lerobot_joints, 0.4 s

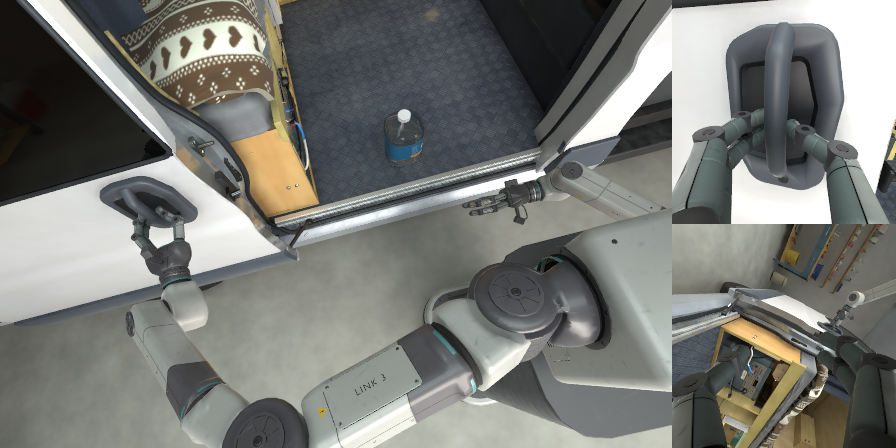R joints -4 17 -34 103 92 -51 -114, 342 95 890, 7 99 -14, -48 15 86, 76, tips 0 -47 146, 12 46 146, -12 46 147. L joints 73 112 -99 74 -128 -38 -44, 400 848 1202, 98 21 4, 21 -98 -1, 15, tips 0 8 145, 12 -24 146, -12 -23 147. Torso joints 384. Camera -10 424 1854, 39 6 -92, -22 -96 -15
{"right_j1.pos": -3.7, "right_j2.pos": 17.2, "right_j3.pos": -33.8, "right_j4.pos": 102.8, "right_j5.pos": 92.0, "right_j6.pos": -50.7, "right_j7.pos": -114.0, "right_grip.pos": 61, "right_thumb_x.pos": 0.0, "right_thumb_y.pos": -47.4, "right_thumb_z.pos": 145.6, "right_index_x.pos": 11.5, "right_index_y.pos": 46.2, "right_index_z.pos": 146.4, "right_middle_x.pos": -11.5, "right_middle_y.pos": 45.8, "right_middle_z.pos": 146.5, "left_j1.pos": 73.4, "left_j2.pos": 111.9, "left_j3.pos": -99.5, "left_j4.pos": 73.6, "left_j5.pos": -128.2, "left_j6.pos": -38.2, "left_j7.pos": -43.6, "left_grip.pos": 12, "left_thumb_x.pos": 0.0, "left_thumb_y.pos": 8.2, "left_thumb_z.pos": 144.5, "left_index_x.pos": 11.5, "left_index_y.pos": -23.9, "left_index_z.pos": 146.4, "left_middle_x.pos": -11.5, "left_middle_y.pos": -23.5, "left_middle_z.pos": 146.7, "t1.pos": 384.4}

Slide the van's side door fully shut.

{"right_j1.pos": -3.8, "right_j2.pos": 17.3, "right_j3.pos": -33.6, "right_j4.pos": 103.0, "right_j5.pos": 92.3, "right_j6.pos": -50.8, "right_j7.pos": -114.2, "right_grip.pos": 61, "right_thumb_x.pos": 0.0, "right_thumb_y.pos": -47.3, "right_thumb_z.pos": 145.0, "right_index_x.pos": 11.5, "right_index_y.pos": 46.5, "right_index_z.pos": 146.0, "right_middle_x.pos": -11.5, "right_middle_y.pos": 46.2, "right_middle_z.pos": 146.5, "left_j1.pos": 72.7, "left_j2.pos": 113.2, "left_j3.pos": -99.1, "left_j4.pos": 76.9, "left_j5.pos": -128.4, "left_j6.pos": -39.5, "left_j7.pos": -44.3, "left_grip.pos": 0, "left_thumb_x.pos": 0.0, "left_thumb_y.pos": -15.2, "left_thumb_z.pos": 130.4, "left_index_x.pos": 11.5, "left_index_y.pos": -0.8, "left_index_z.pos": 137.9, "left_middle_x.pos": -11.5, "left_middle_y.pos": 0.2, "left_middle_z.pos": 137.3, "t1.pos": 384.4}
